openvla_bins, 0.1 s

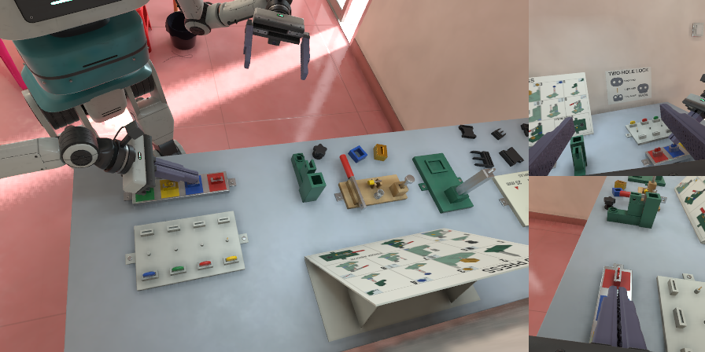R -178 2 780, 65 21 73, 22 86 -45, 2. L 29 -259 751, -4 90 -44, -97 -13 -18, 128. Base. Camera 1538, 15 -49 -86

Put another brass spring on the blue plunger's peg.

128 128 128 128 128 128 25 128 128 128 128 128 128 255 128 128 128
